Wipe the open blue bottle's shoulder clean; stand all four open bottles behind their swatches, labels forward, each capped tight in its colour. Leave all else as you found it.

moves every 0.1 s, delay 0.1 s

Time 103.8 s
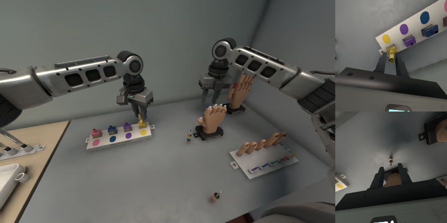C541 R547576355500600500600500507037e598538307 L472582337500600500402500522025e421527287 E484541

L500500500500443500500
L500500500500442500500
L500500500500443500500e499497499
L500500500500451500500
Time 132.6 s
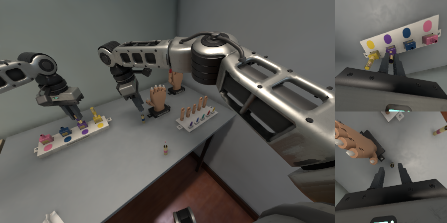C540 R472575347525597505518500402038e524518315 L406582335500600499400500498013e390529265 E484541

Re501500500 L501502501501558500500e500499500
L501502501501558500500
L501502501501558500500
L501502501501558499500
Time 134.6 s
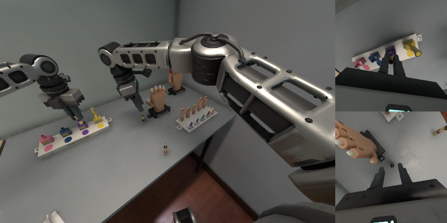C540 R472576347525597505518500402038e524518315 L406583336500600500600500506018e390531265 E484541

hold
R500501500 L500498499
R500506500 L500492500
R499512500 L500483500500498500500e501489501
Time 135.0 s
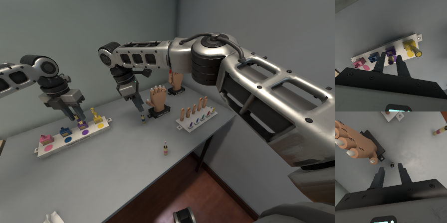C541 R472576347525597505518500402038e524518315 L406583335500600500600500506030e390531265 E484541

R499522500 L500474500500490500500
R499529500e497514501 L500469500500480500500
R500531500e498513501 L500472500500466500500
R500528500e497513501 L500479500500456500500
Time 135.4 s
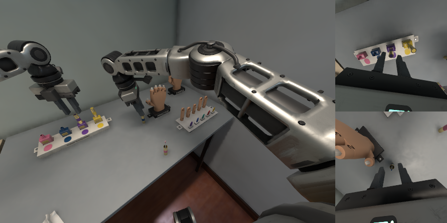C541 R472584347525597505518500402038e524522315 L406573336500600500598500521030e391526265 E484541

R500520500 L500484500500452500500
R500511500500501500462 L500487500500453500500
R500504500 L501491500500463500500
R500501500500500500500 L500494500500475500500
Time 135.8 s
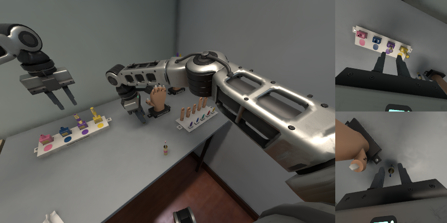C541 R472592347525597505518500402023e523526316 L406565335500600500564500577030e391522266 E484541

L500497500500487500500
hold
hold
R498495499 L503499500500495498500e500497499
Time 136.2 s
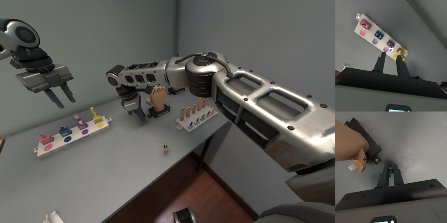C541 R472593347525597505518500402013e523526316 L406563335500600500544500590030e392522266 E484541

R497488499500500501500 L506498500499487495500
R496480499499498504500 L509497499499477492500
R495476499499496509500 L513496499498469489504
R495471497499493514500 L517494499497460486500
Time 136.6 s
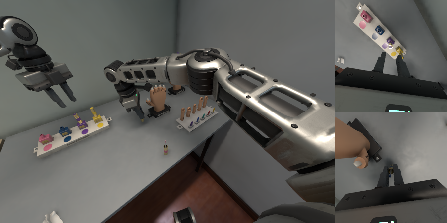C541 R471588347523597505519500402013e524524316 L408562335506600500527498596030e392521266 E484541

R495469496498491519500e539483510 L520492500495454484500e495502493
R496469496498489525500e551487510 L521492500493451482500e493502492
R498470495498487530500e559496509 L522492500490450481500e491504490
R499471494499486532500 L522492500486451480500e493505492
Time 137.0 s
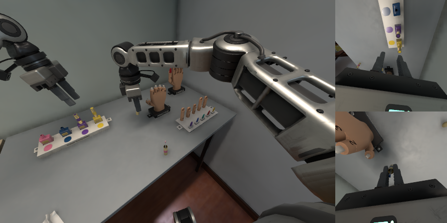C541 R469575345496600504531505405013e540517320 L416560335528596505464506593034e389523263 E484541

R499470494501486533500 L521491500483453479500e494505493
R499470495503487533500 L521490500481454478500e493506491
R500469495504487533500 L521490500478456478500e493506490
R501468495505488533500 L521490499475458477500e494505493
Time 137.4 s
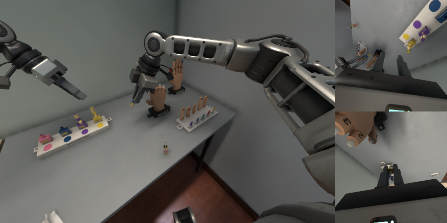C541 R468562343450586500543524413013e565522321 L425556335550586511420541545034e386525260 E484541

R502468495506489533500 L520491500472460476500e495506493
R502468495507491533500 L520491500470462475500e495506493
R503468495508492532500 L520489500468464475500
R503472495507494527500 L520489499466466475500
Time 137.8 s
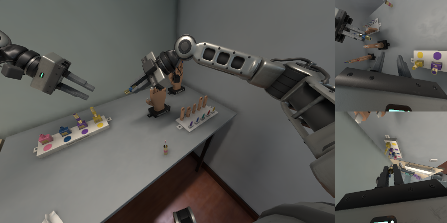C541 R469548340415553495537552423013e581534317 L434551335570570516434571476034e384527257 E484541

R502478496506495522500 L520489499464469474500
R501485498504496516500 L519490499462472473500
R501490498503498511500e500512497 L519489499461475472500e497516495
R501495499 L519489499459478472500e499524497
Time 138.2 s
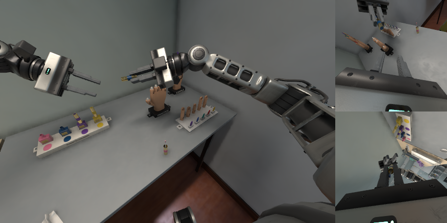C541 R470538339403523491523568431013e586546314 L443546335584550521485558420034e382530254 E484541

R501498499501500502500 L518489499458481472500e501530498
R500500500 L519489500457484472500e504533500
L519489500456487472500e507536501
L518489500458490473500e508533501
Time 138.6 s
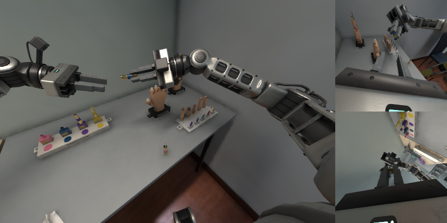C541 R471537339402518491519571432013e587548313 L451542335594526524525499403034e383542253 E484541

L518490500462493475500
L516491501469495480500
R500500500 L514494501477497485500
L510497501487498491500
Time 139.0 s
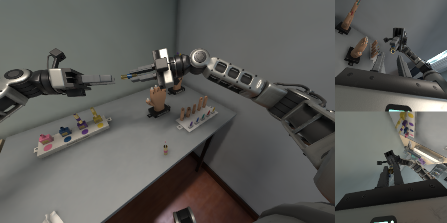C541 R471537339402518491519571432013e587547313 L458538335596505526524440423034e385551253 E484541

L506499501494499496500
L503499501
hold
L500500500
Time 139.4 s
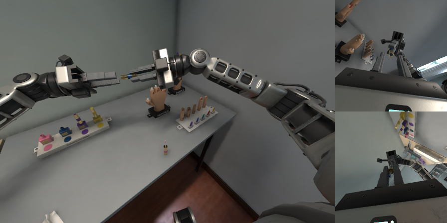C541 R471537339402518491519571432013e587547313 L461537335596500528520429432034e385552254 E484541

hold
L500500500
L503500501
L507500502
L512500504
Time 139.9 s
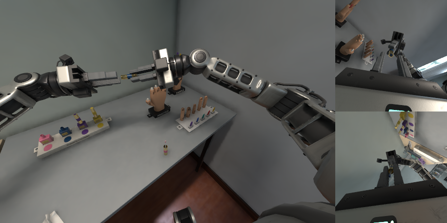C541 R471537339402518491519571432013e587547313 L462537336596500528520429432034e386552254 E484541

L516500505
L515500505
L511500503
L506500501
